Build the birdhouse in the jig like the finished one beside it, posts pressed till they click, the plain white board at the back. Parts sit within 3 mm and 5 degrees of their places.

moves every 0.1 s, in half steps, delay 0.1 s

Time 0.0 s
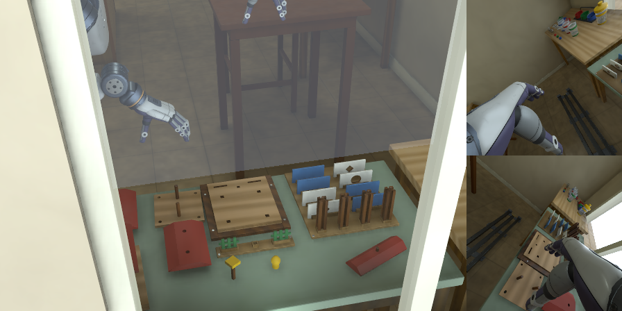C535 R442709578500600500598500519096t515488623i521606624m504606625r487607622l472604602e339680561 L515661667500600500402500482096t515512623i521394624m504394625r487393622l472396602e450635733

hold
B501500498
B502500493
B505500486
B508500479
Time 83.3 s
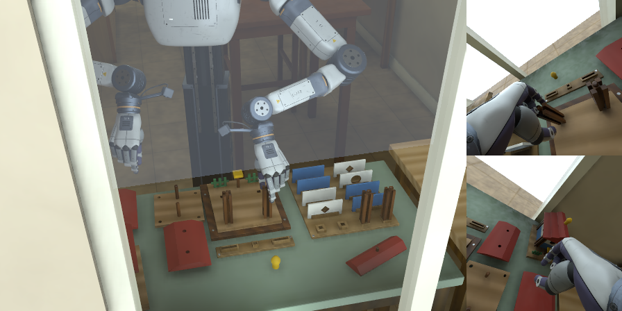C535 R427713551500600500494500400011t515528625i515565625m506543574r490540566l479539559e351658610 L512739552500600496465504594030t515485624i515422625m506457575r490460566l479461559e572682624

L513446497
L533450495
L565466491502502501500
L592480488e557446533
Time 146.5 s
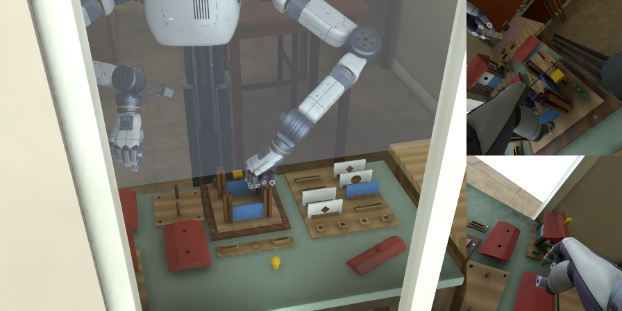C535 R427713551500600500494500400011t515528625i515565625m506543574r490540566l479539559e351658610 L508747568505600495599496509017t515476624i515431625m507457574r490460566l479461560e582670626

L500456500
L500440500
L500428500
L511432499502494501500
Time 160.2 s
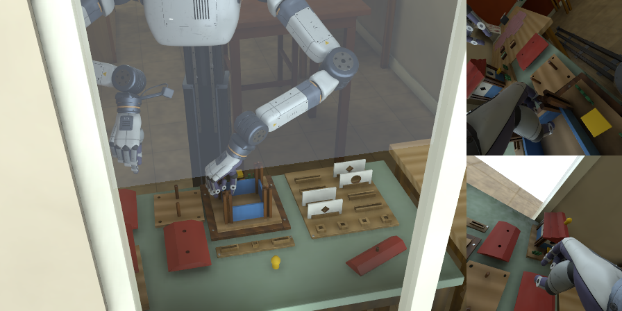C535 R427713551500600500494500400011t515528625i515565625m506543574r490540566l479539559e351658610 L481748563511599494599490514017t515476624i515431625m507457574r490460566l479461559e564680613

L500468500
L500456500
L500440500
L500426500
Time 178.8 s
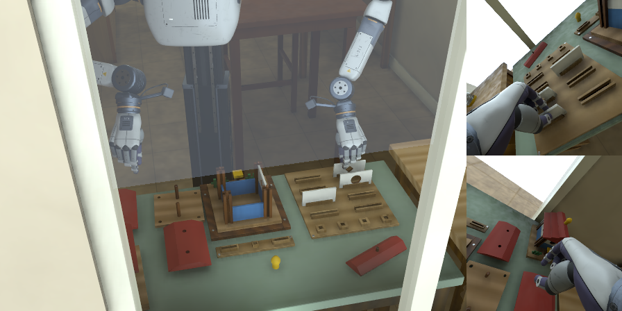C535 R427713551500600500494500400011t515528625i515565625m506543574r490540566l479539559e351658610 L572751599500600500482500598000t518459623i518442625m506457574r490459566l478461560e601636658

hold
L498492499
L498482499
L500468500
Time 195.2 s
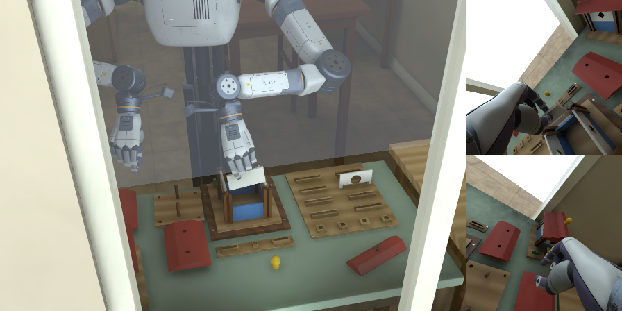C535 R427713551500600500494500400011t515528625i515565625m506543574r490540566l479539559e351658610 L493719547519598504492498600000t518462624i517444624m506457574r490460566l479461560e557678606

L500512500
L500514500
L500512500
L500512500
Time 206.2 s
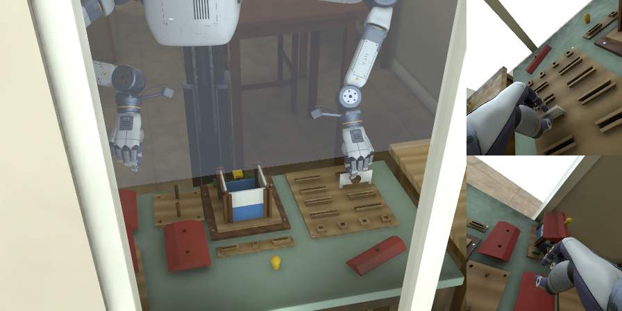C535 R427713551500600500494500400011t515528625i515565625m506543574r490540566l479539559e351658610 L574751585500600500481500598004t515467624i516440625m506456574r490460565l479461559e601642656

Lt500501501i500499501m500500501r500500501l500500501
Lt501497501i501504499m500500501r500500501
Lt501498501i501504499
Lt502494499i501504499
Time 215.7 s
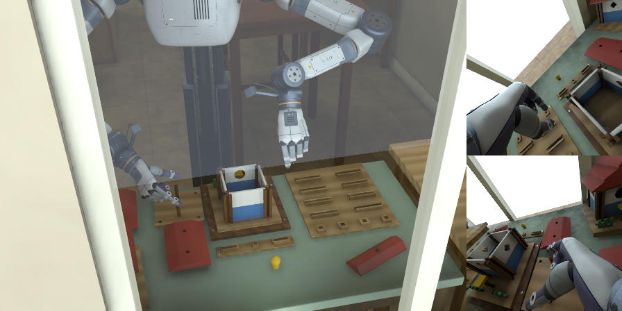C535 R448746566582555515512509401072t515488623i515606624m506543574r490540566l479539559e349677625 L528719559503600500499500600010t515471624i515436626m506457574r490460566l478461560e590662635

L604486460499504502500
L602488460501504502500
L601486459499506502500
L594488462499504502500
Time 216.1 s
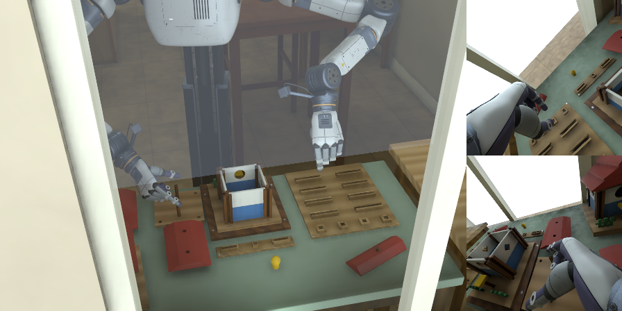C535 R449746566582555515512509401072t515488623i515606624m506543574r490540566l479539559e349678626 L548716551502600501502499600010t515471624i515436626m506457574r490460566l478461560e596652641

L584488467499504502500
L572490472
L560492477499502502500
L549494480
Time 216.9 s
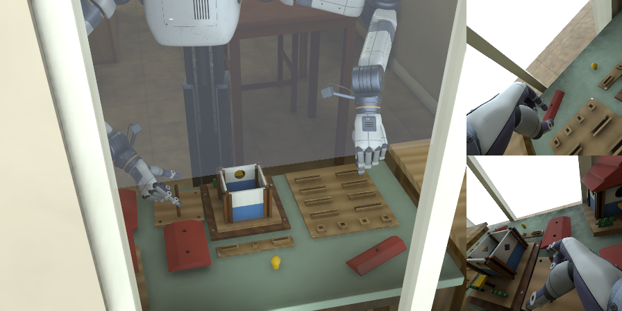C535 R449746566582555515512509401072t515488623i515606624m506543574r490540566l479539559e349678626 L570713542500600500506500600010t515471624i515436626m506457574r490460566l478461560e597648643

L500500500
L500500500
Ri504500500
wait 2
Ri503503499
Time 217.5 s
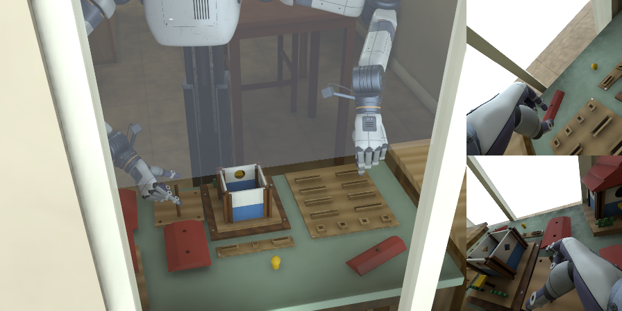C535 R449746566582555515512509401071t515488623i518603625m506543574r490540566l479539559e349678626 L570713542500600500506500600010t515471624i515436626m506457574r490460566l478461560e597648643

Ri503503499
Ri502503499
hold
hold
Ri500503499
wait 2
R500514500i500504499
R500530500
R500538500
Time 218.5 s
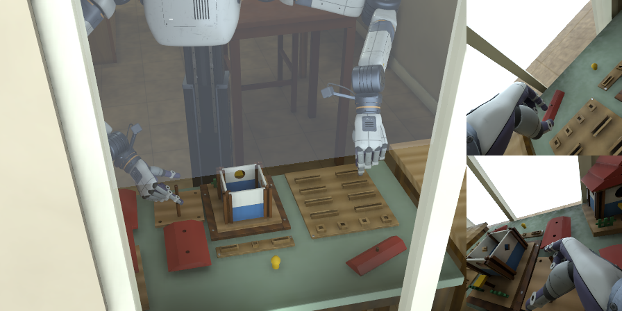C535 R449747566582555515512509401071t515488623i521603625m506543574r490540566l479539559e349678625 L570713542500600500506500600010t515471624i515436626m506457574r490460566l478461560e597648643

R500534500
R500526500
R500520500
hold
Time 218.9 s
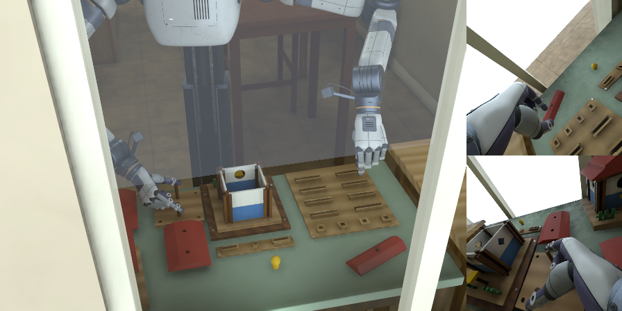C535 R449754566582555515512509401072t515488623i521606624m506543574r490540566l479539559e352680624 L570713542500600500506500600010t515471624i515436626m506457574r490460566l478461560e597648643

R500504500
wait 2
Rt501503501i501501500
Ri501493502
Ri501493502
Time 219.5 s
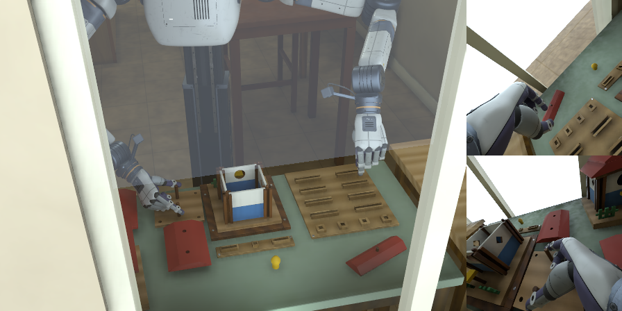C535 R449755566582555515512509401072t515488623i521606624m506543574r490540566l479539559e353680624 L570713542500600500506500600010t515471624i515436626m506457574r490460566l478461560e597648643

Rt501500499i501493502
Rt501499499i501494501
hold
Rt500502501
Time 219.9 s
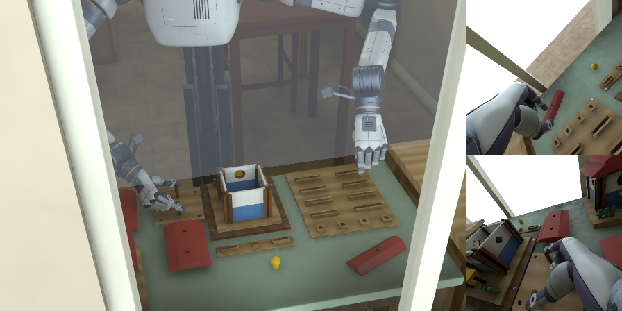C535 R449755566582555515512509401068t516487622i522596627m506543574r490540566l479539559e353680624 L570713542500600500506500600010t515471624i515436626m506457574r490460566l478461560e597648643

Ri500501500
Rt501505502i500502500
hold
hold
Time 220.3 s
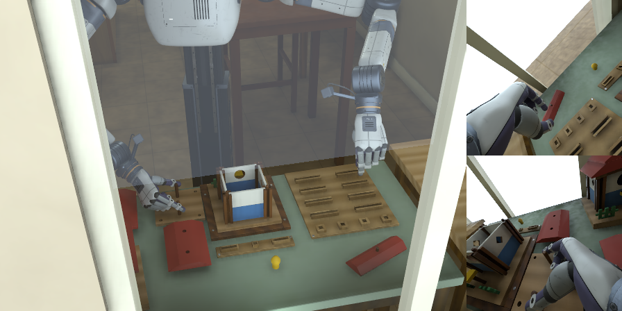C535 R449755566582555515512509401069t515486622i523596627m506543574r490540566l479539559e353680624 L570713542500600500506500600010t515471624i515436626m506457574r490460566l478461560e597648643

Rt501506501i499503499
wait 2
Rt501503501i500501500
Ri500499500
Rt500501500
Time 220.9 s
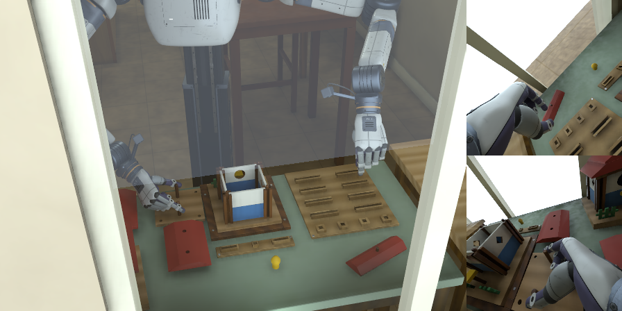C535 R449755566582555515512509401066t516490623i522599626m506543574r490540566l479539559e353680624 L570713542500600500506500600010t515471624i515436626m506457574r490460566l478461560e597648643

Rt500502500i500499500
hold
Rt500502500
Rt500503501i499501500
Rt500504500
Ri500501499
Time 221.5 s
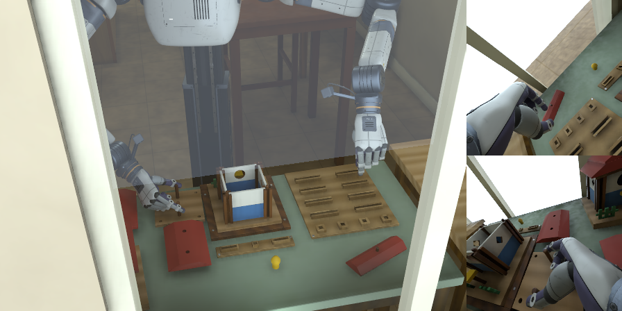C535 R449755566582555515512509401064t516492623i522599626m506543574r490540566l479539559e353680624 L570713542500600500506500600010t515471624i515436626m506457574r490460566l478461560e597648643

Rt501504500
Rt501501500
Rt500499500
Rt500497500i500502499
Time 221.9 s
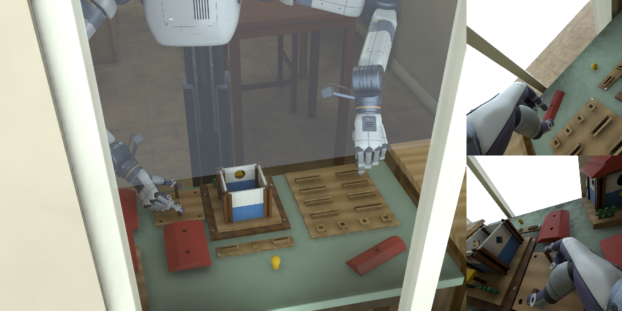C535 R449755566582555515512509401063t516494623i522600626m506543574r490540566l479539559e353680624 L570713542500600500506500600010t515471624i515436626m506457574r490460566l478461560e597648643

Rt500495500i500504499
Rt500492499i498505498
Rt500495499i497507498
R500496500t499499500i495504498
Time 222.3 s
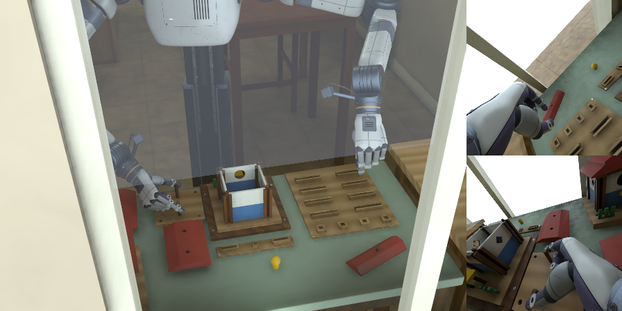C535 R449755566582555515512509401070t516487623i521602626m506543574r490540566l479539559e353680624 L570713542500600500506500600010t515471624i515436626m506457574r490460566l478461560e597648643

R500492500t499502501
R500482500
R500474500t500502501i499500500
R500468500i499500500
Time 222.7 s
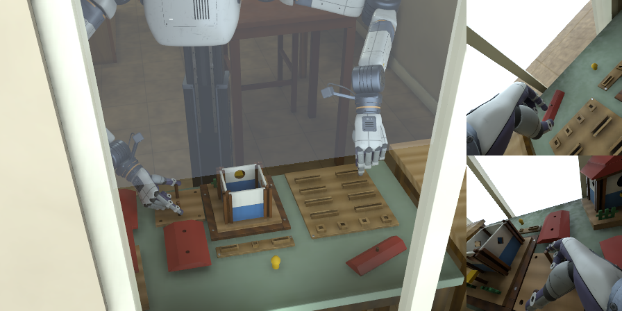C535 R449753566582555515512509401073t515486622i516605624m506543574r490540566l479539559e352680624 L570713542500600500506500600010t515471624i515436626m506457574r490460566l478461560e597648643

R500464500
R500470500
R500482500
R500496500
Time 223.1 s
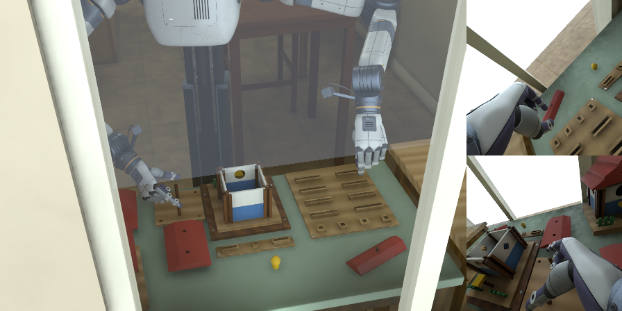C535 R449747566582555515512509401072t515488623i516605624m506543574r490540566l479539559e349678626 L570713542500600500506500600010t515471624i515436626m506457574r490460566l478461560e597648643

hold
hold
hold
hold
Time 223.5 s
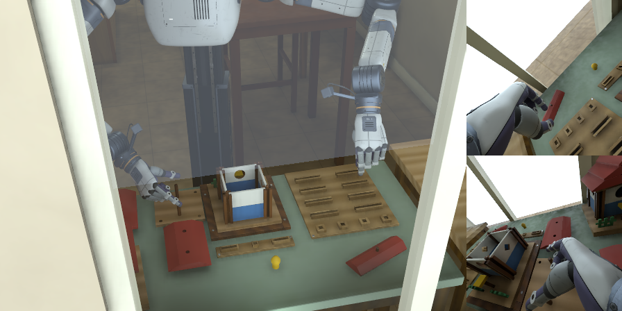C535 R449746566582555515512509401072t515488623i515605624m506543574r490540566l479539559e349678626 L570713542500600500506500600010t515471624i515436626m506457574r490460566l478461560e597648643

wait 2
R500494500
R500490500
R500496500
R500506500
hold
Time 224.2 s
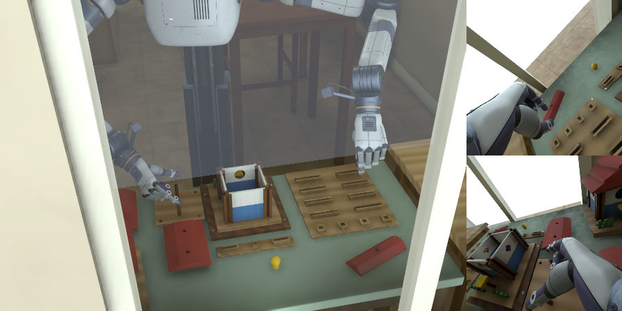C535 R449745566582555515512509401072t515488623i515605624m506543574r490540566l479539559e349677626 L570713542500600500506500600010t515471624i515436626m506457574r490460566l478461560e597648643

R500504500
hold
hold
hold
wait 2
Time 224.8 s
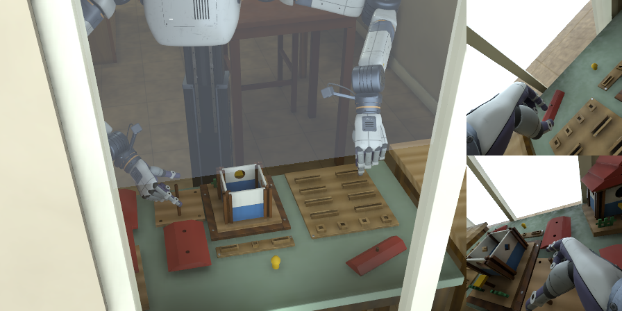C535 R449746566582555515512509401072t515488623i516605624m506543574r490540566l479539559e349678626 L570713542500600500506500600010t515471624i515436626m506457574r490460566l478461560e597648643

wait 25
Ri502499500
Ri504498501
Ri504498501
Ri504497501
Ri502498501
Ri501498501
hold
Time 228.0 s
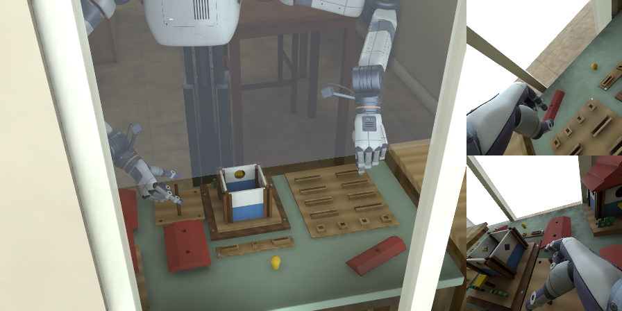C535 R449746566582555515512509401070t515488623i521602625m506543574r490540566l479539559e349678626 L570713542500600500506500600010t515471624i515436626m506457574r490460566l478461560e597648643

Ri500502500
Ri500504499
Ri500504499
hold
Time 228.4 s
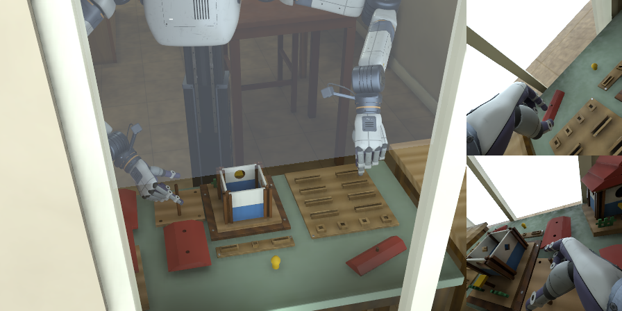C535 R449746566582555515512509401071t515488623i521604625m506543574r490540566l479539559e349678626 L570713542500600500506500600010t515471624i515436626m506457574r490460566l478461560e597648643

hold
R501514502500498500500
R500528506500496500500
R500536506500496500500
R499534504
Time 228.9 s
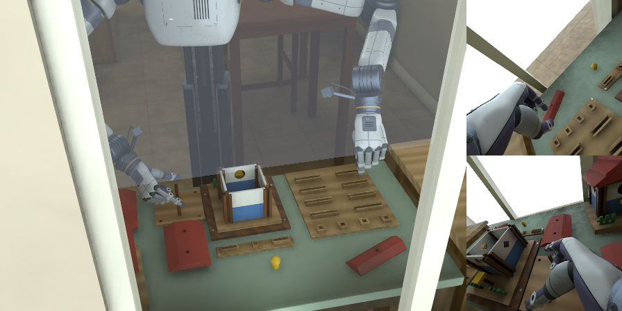C535 R449750567582555516514509401071t515488623i521604625m506543574r490540566l479539559e350677624 L570713542500600500506500600010t515471624i515436626m506457574r490460566l478461560e597648643

R500528500
R500520500i500502499
hold
hold
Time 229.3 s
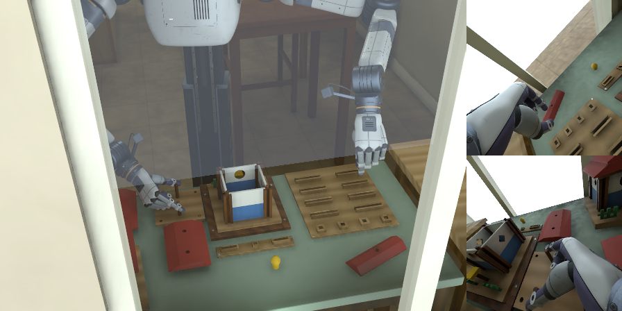C535 R449755567582555517514509401071t515488623i521604625m506543574r490540566l479539559e353679622 L570713542500600500506500600010t515471624i515436626m506457574r490460566l478461560e597648643

R500500500
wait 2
Rt501501500
Ri501503499
Rt501503500
Rt501506501
Rt501508501
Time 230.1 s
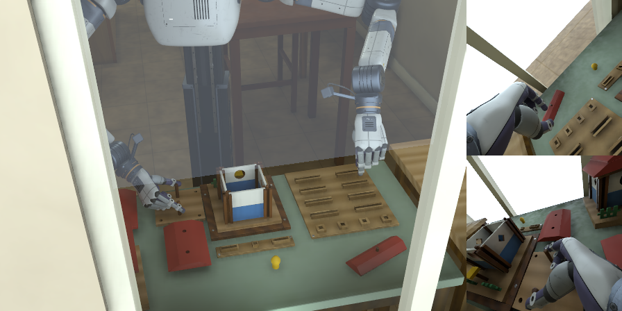C535 R449755567582555517514509401069t516490623i522604625m506543574r490540566l479539559e353679622 L570713542500600500506500600010t515471624i515436626m506457574r490460566l478461560e597648643

Rt501509501
Rt500510501
Rt499512501
Rt500514501
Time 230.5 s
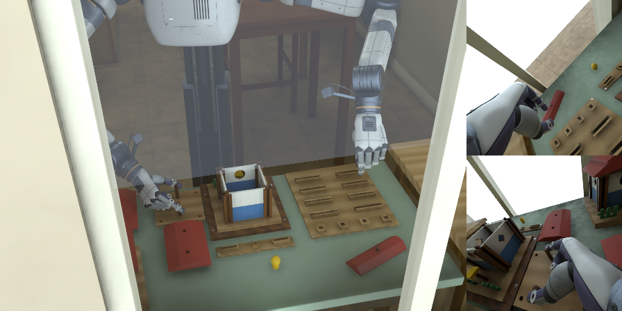C535 R449755567582555517514509401062t517498624i522606624m506543574r490540566l479539559e353679623 L570713542500600500506500600010t515471624i515436626m506457574r490460566l478461560e597648643

Rt500516500
Rt501515500
Rt501512501
Rt501507501
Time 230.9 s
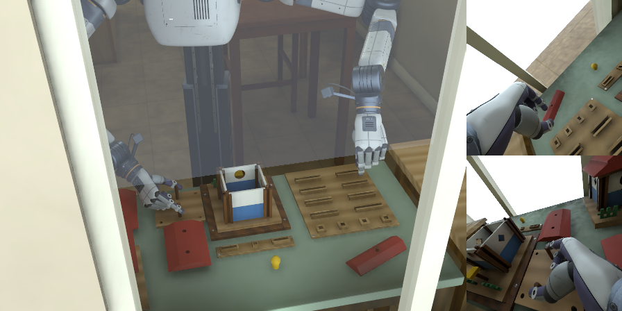C535 R449755567582555517514509401057t517505624i522610622m506543574r490540566l479539559e353679622 L570713542500600500506500600010t515471624i515436626m506457574r490460566l478461560e597648643

R500498500
R500494500
R500484500
R500476500
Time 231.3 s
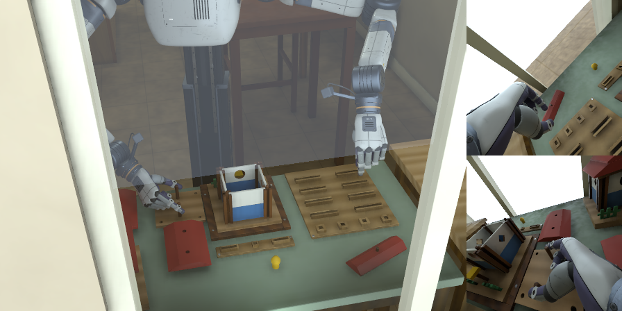C535 R449754567582555517514509401058t517504625i522610623m506543574r490540566l479539559e353679623 L570713542500600500506500600010t515471624i515436626m506457574r490460566l478461560e597648643

R500470500
R500468500
R501472498
hold
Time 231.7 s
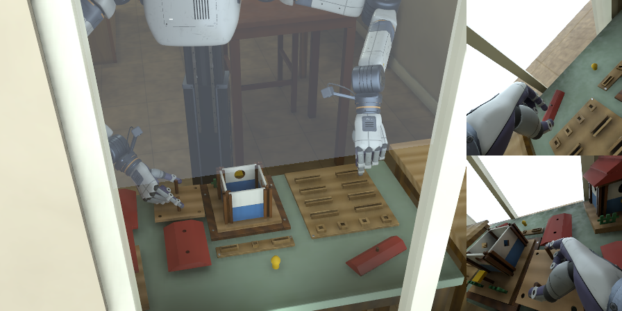C535 R449748567582555516514509401058t517504625i522610623m506543574r490540566l479539559e350677624 L570713542500600500506500600010t515471624i515436626m506457574r490460566l478461560e597648643

R500494500
hold
hold
R500482500
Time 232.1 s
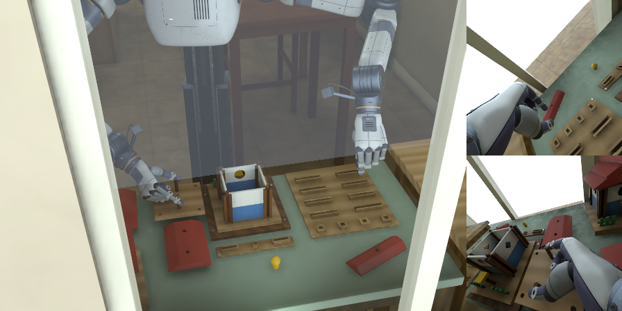C535 R449747567582555517514509401058t517504625i522610623m506543574r490540566l479539559e349676624 L570713542500600500506500600010t515471624i515436626m506457574r490460566l478461560e597648643

R500460500
R501434498
R502420501
R513404499501498498500
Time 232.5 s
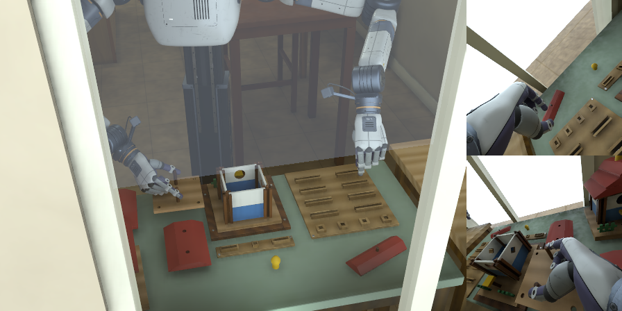C535 R449739567582555516514509401058t517504625i522610623m506543574r490540566l479539559e347674625 L570713542500600500506500600010t515471624i515436626m506457574r490460566l478461560e597648643

R528400497
R555412495e510498488
R581434493
R600460492
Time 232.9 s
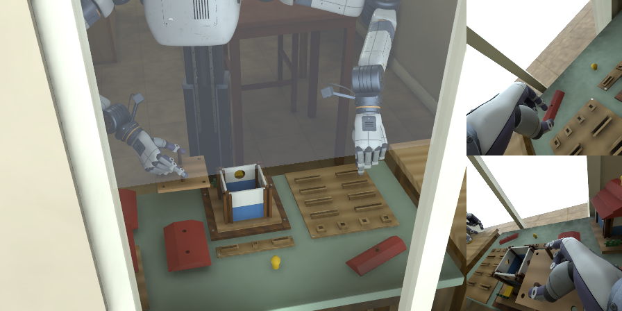C535 R456721567582554517515509402058t517504625i522610623m506543574r490540566l479539559e344670625 L570713542500600500506500600010t515471624i515436626m506457574r490460566l478461560e597647643

R610480491
R611494489
R607498490501498498500e587544464
R596500491e579532468
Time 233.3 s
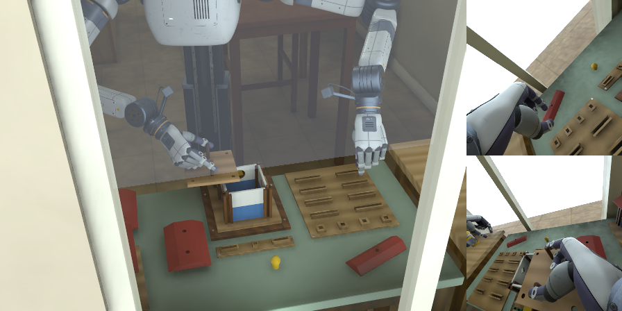C535 R477717565582554518515509402058t517504625i522610623m506543574r490540566l479539559e358681620 L570713542500600500506500600010t515471624i515436626m506457574r490460566l478461560e597647643

R583504492e572526474
R568508494e563524484
R553512496
R536514498
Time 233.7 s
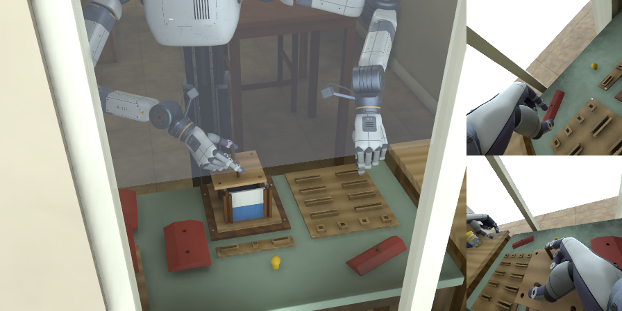C535 R492718564582553519516509402058t517504625i522610623m506543574r490540566l479539559e372686614 L570713542500600500506500600010t515471624i515436626m506457574r490460566l478461560e597648643

R519516499
R506512500
hold
hold
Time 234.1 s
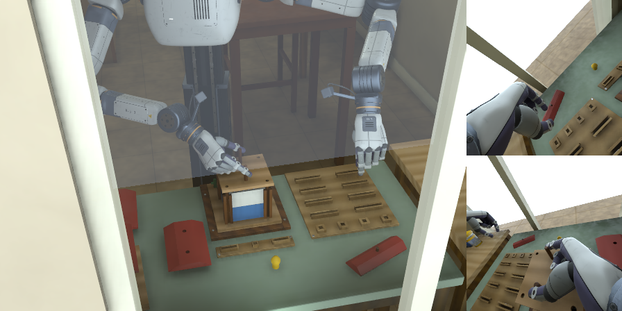C535 R496721563582553519516509402058t517504625i522610623m506543574r490540566l479539559e377689614 L570713542500600500506500600010t515471624i515436626m506457574r490460566l478461560e597647643

hold
R500502500
R498504499501500498500
R498506499
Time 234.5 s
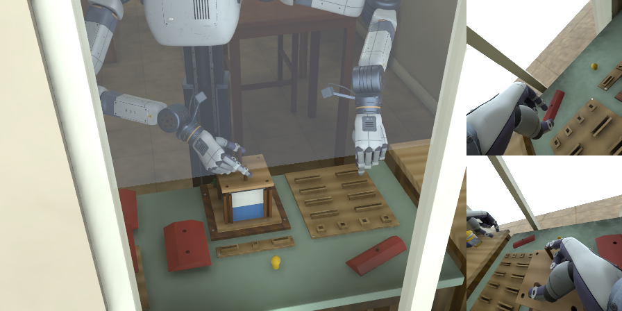C535 R496721563583553518516509402058t517504625i522610623m506543574r490540566l479539559e377689614 L570713542500600500506500600010t515471624i515436626m506457574r490460566l478461560e597647643

R498506499
R500508500
R502508501
R500510500
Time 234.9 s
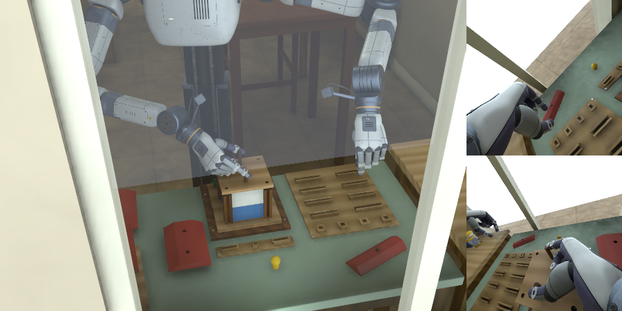C535 R496722563583553519516509402058t517504625i522610623m506543574r490540566l479539559e377689615 L570713542500600500506500600010t515471624i515436626m506457574r490460566l478461560e597647643

R500508500
R500508500
R500508500
hold
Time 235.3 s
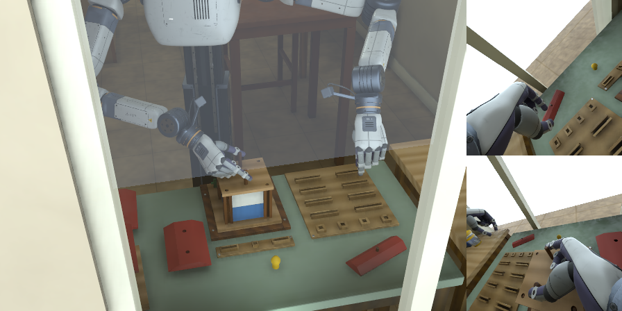C535 R496724563583553519516510402058t517504625i522610623m506543574r490540566l479539559e378690615 L570713542500600500506500600010t515471624i515436626m506457574r490460566l478461560e597647643

hold
hold
Rt500499500i500498501 L481500503t500511500i500488500
Rt499500500i499500500 L457500505499498502500t500523500i500476500
Rt500498500i500501500 L431500508499496504500t499533500i499467500
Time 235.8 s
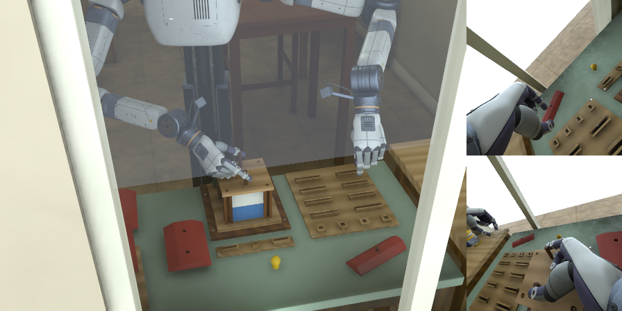C535 R496724563583553519516509402059t517503625i522610623m506543574r490540566l479539559e378690615 L568713543500600500506500600018t515476625i515430626m506457574r490460566l478461560e597648643

Rt500497500 L418500512500496506500t500527500i500474499e494510486
R500498500t499488499i498499501 L401500514500496506500t500517499i501485498e491512479
R500494500t499485497i496497501 L390498515500496506500i501495499e487524473
R500484500t498489498i495496501 L384498515500494508500e480536467
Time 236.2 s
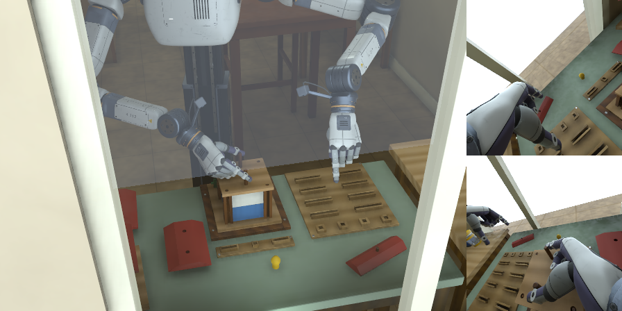C535 R496724563583553519516509402067t517494625i521609623m506543574r490540566l479539559e378690615 L551713545496600500503500600064t515507625i515399625m506457574r490460566l478461560e596650641

R500474500t499496499i496496501 L383500517500494508500
R502458501t499500500i496496501 L383500517500496508500t500501500
R498450501i497498500 L384500515500496506500
R475456499499500502500i497498500e472472490 L386500516500496506500
